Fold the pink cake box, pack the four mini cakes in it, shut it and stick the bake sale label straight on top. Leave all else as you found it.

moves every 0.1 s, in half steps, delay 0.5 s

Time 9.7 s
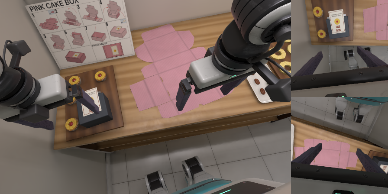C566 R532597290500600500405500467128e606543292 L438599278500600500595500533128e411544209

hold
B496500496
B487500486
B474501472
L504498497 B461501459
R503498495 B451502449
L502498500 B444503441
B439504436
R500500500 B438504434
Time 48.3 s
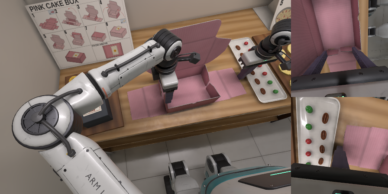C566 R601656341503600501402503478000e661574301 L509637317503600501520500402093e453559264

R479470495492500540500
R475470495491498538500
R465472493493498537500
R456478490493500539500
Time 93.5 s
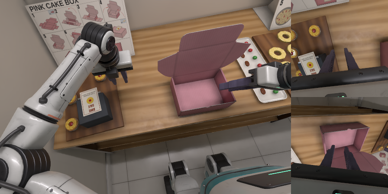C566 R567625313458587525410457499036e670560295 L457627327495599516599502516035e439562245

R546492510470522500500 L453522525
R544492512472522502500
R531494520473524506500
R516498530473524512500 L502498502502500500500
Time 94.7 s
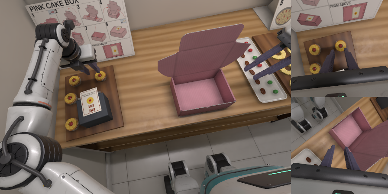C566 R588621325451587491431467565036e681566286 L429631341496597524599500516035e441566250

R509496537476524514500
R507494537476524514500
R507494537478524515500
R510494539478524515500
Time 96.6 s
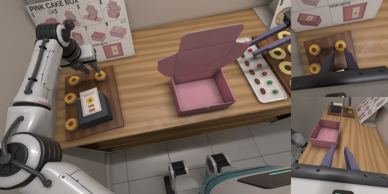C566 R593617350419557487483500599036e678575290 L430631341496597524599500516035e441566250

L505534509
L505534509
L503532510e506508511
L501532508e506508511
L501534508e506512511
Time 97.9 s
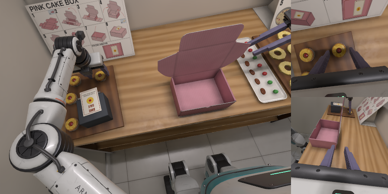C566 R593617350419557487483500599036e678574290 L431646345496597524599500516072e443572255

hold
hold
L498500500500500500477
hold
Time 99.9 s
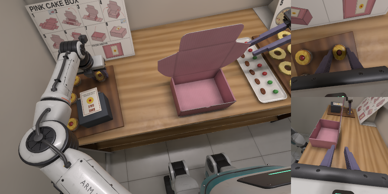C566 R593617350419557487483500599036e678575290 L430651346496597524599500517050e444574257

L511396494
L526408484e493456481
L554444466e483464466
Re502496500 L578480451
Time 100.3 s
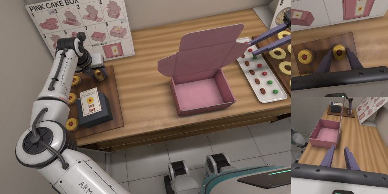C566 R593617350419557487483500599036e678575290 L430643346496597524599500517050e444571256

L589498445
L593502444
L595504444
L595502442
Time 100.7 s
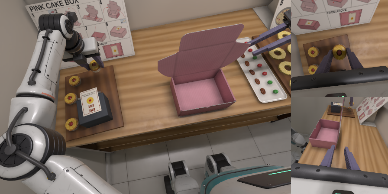C566 R593617350419557487483500599036e678575290 L435625344496597524599500517050e443564253

L595502442
L593504444
L595504444
L596504448e508486511
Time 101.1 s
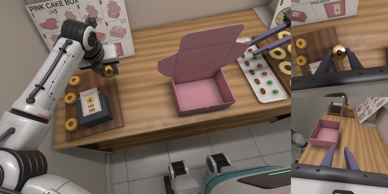C566 R593617350419557487483500599036e678574290 L454625332495597524599500517050e438561244

L600502466
L605502485
L607502503
L607500515e560478578
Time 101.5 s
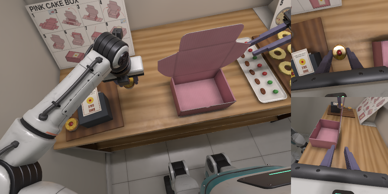C566 R593617350419557487483500599036e678574290 L474625320495597524599501517050e437561240

L608500521e568478577
L608500521e575482574
L606500521e578488568
L606500521e581490561
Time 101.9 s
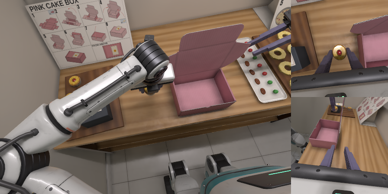C566 R593617350419557487483500599036e678575290 L496626314495597524599501517050e441558247

L606500519e587494556
L606500519e590496550
L606502521e593500543
L600508522e592506535
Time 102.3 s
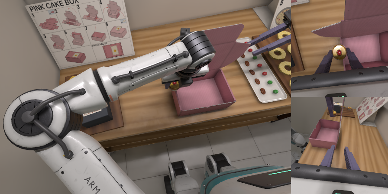C566 R593617350419557487483500599036e678574290 L520625319495597523599501517050e455553265

L573540518
L543576516
L516600514
L503602510e510550513
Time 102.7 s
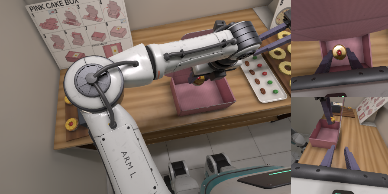C566 R593617350419557487483500599036e678574290 L543626323495597523599501517050e475551278

L497578507
L496548503
L498528498
L500516500
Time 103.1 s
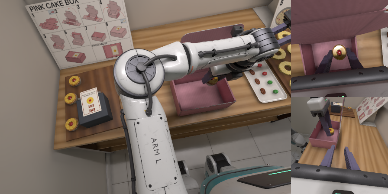C566 R593617350419557487483500599036e678575290 L557637327496597523599500517050e491556285

L500508500
hold
hold
hold
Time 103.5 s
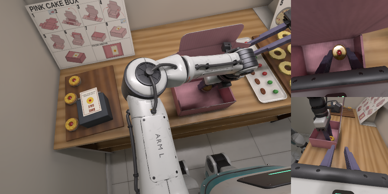C566 R593617350419557487483500599036e678574290 L557652328496597524599500517050e492565287

L500502500500500500522
hold
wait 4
L500490500
L499454496
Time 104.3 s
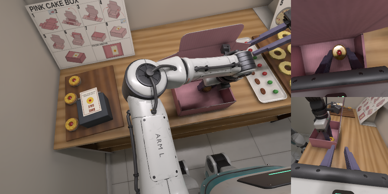C566 R593617349419557487483500599036e678575290 L557654328496597524599500517050e492567287

L501414494
L501394492e496440488
L495396491
L464422487
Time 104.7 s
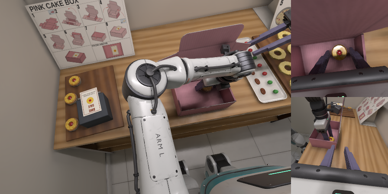C566 R593617350419557487483500599036e678575290 L557654328496597524599500517072e492567287

L429452484
L406480481
L398496480e409494458
L394504481500500502500e410498452
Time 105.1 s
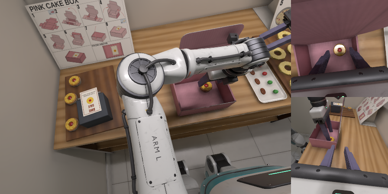C566 R593617350419557487483500599036e678575290 L557638327496597524599500517072e491558285

L394504479502500502500e413504446
L394506479504500501500e414508437
L396504480504500501500
L394504481505500503500
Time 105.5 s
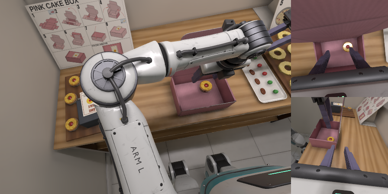C566 R593617350419557487483500599036e678575290 L544626324497597524599499517072e477552279

L394504479
L394504481504498501500
L395504483504498501500e445520413
L394504495504500501500
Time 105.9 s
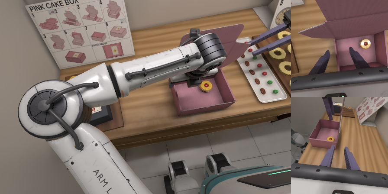C566 R593617350419557487483500599036e678575290 L521627319496596527599499516072e457553266

L396500509504500501500
L394500519505500503500
L394498523505500503500
L394498525504498501500
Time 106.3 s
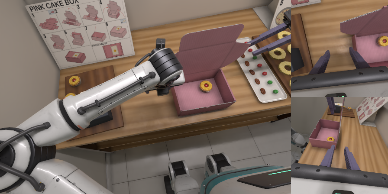C566 R593617350419557487483500599036e678575290 L498627314496595530599499517072e441558248

L394498525504498501500e491508467
L394498525505500503500
L396496525507500503500
L396498525506500501500
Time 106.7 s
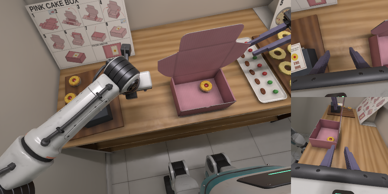C566 R593617350419557487483500599036e678575290 L475628315495594533599500516072e433563232

L394498525506498501500
L394498525
L396498525505500503500
L397498527507500503500e504494516
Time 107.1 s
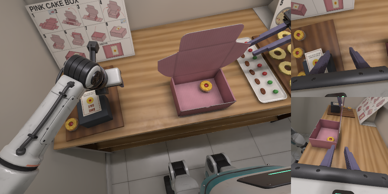C566 R593617350419557487483500599036e678575290 L451627320494593536599500516072e431566224

L396502525506500501500
L402514524504500501500
L418530520502498502500
L451522513
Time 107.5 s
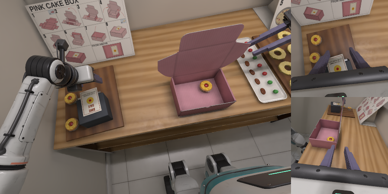C566 R593617350419557487483500599036e678575290 L428627325494592539599499517072e431568223

hold
hold
hold
L498522512
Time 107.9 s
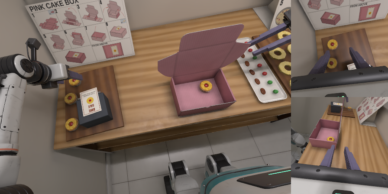C566 R593617349419557487484500599036e678575290 L406628330494590542599499516072e432568229

L495544521
L495556525
L495552525
L497550525
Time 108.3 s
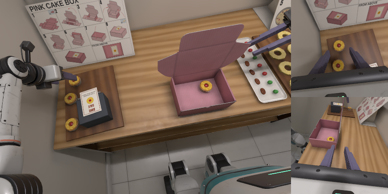C566 R593617350419557487483500599036e678575290 L400631331493590543599500517072e433569233

L497550523
L497538519
L498522512
L499510504
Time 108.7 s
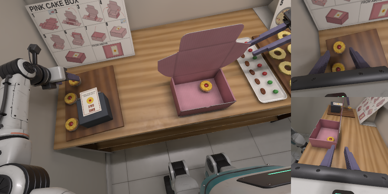C566 R593617350419557487483500599036e678575290 L399639335493590543599500517072e434572238

hold
hold
hold
L500500500500500500477
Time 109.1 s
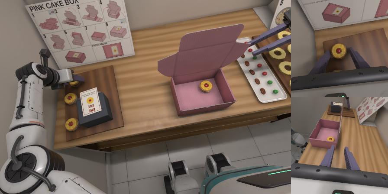C566 R593617350419557487483500599036e678575290 L398649340493590543599500517072e438576245

hold
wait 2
L500500500
hold
hold
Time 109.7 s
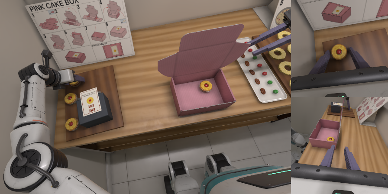C566 R593617350419557487483500599036e678575290 L398650340493590543599500517072e438577246

hold
hold
hold
L500498500
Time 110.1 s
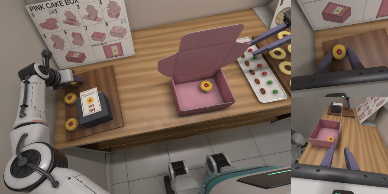C566 R593617350419557487483500599036e678575290 L398650340493590543599500517052e438577246

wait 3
L500486500
L500468500e497480494
L500434500e497468494
L502404500e497460492
L516398496e495456479
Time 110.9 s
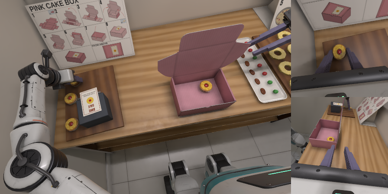C566 R593617350419557487483500599036e678575290 L398650340493590543599500517050e438577246

L537410491
L565448477
L593482469
L604500465
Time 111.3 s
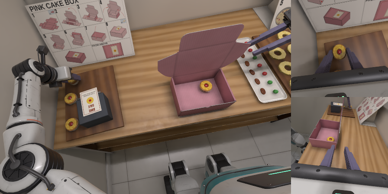C566 R593617350419557487483500599036e678574290 L398643340493590543599500517050e438573245

L608502466
L608502464
L608504464e494498471
L608504466e497492482
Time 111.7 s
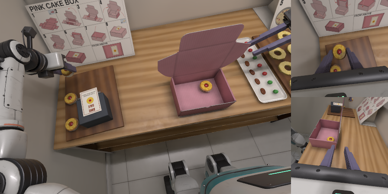C566 R593617350419557487483500599036e678575290 L406624338492590543599500517050e435566238

L608504466
L608504464
L606502465
L606502465
